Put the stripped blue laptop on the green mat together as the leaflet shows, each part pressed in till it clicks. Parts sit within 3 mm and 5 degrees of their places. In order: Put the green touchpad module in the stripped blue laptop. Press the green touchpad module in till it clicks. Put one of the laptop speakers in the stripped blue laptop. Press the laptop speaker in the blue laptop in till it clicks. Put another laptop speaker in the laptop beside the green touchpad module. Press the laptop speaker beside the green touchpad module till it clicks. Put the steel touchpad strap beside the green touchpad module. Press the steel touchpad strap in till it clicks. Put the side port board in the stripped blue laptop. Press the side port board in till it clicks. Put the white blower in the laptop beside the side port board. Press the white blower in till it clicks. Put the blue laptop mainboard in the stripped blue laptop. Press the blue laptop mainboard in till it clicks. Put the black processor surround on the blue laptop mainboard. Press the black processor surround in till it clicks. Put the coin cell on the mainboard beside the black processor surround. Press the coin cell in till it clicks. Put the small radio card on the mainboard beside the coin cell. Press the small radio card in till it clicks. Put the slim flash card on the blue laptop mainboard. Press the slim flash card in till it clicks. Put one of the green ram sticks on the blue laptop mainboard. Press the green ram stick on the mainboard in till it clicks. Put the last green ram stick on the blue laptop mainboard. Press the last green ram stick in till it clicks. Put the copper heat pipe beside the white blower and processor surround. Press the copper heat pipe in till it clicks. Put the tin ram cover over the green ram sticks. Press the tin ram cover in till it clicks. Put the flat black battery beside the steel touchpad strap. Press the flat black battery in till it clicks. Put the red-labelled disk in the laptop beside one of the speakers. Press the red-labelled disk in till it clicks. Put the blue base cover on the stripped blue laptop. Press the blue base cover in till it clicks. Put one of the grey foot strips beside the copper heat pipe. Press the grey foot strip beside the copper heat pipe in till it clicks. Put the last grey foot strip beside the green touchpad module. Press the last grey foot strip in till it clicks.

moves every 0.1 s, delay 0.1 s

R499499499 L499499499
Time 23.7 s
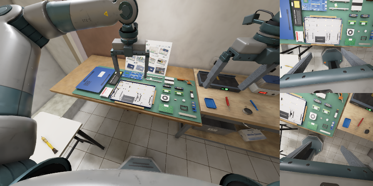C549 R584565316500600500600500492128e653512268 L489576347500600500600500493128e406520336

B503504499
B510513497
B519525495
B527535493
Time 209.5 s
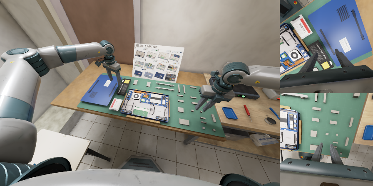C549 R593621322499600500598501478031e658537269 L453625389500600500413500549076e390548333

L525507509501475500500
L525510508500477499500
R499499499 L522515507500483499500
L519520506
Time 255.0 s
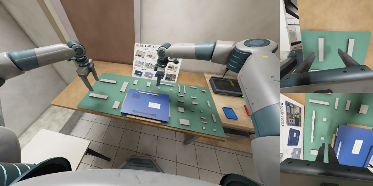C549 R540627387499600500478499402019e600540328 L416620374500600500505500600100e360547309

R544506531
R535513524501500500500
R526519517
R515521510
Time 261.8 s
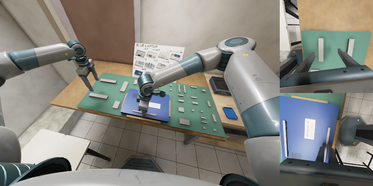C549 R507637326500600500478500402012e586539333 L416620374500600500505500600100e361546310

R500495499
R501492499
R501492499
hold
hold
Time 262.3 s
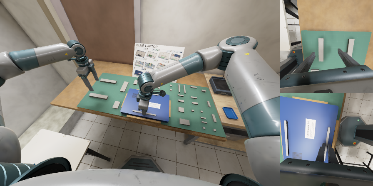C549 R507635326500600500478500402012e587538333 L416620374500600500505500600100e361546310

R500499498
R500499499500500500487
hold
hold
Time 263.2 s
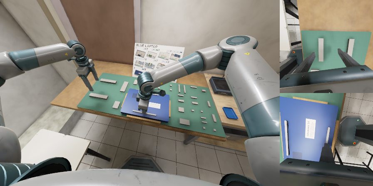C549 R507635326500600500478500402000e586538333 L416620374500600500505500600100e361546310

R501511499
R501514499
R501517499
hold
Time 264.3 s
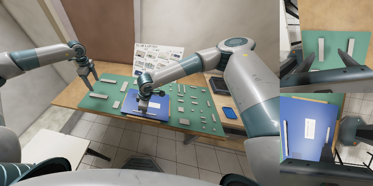C549 R507636327500600501478501402000e586540334 L416620375500600500505500600100e361547311

R506485499499498501500e508488497
R516470497500496501500e519476492
R531459495500494501527
R548460491500492500500
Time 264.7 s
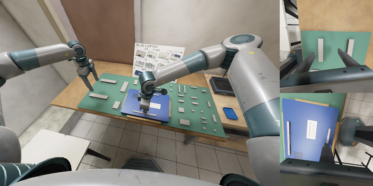C550 R510632325500600500481500402000e589537332 L416620374500600500505500600100e361547309

R559467490500491500540
R566474490500491500528e567482466
R569479490500491500536e567486461
R569481490500491499500e567489457
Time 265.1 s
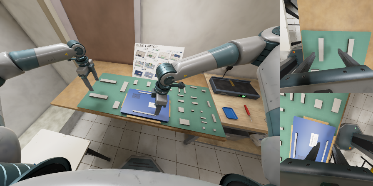C549 R531620323499600500491500400082e612527321 L416620374500600500505500600100e361547310

R565482490500492499517e562492455
R560484490500493499500e556496455
R553485492499494499500e548498458
R546488493499494499500e540499462
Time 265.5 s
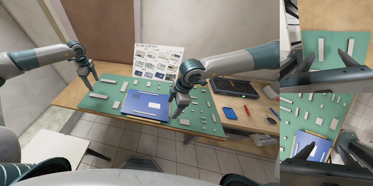C549 R548615320499600501499501400099e628525309 L416620374500600500505500600100e360547310

R534491495
R520495496
R509497498500499500500
hold
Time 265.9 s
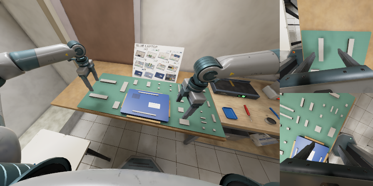C549 R559613319500600500504500400099e639525298 L416620375500600500505500600100e360547310

hold
hold
hold
hold
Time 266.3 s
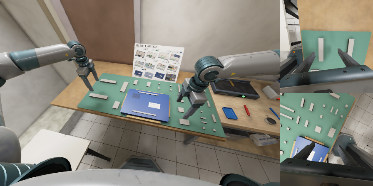C549 R559613319500600500504500400099e639525298 L416620374500600500505500600100e360547310

hold
hold
hold
hold
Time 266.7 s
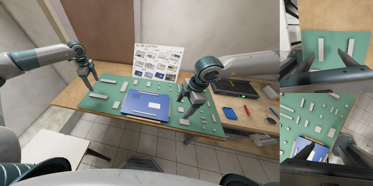C549 R559613319500600500504500400099e639525298 L416620374500600500505500600100e360547310

done
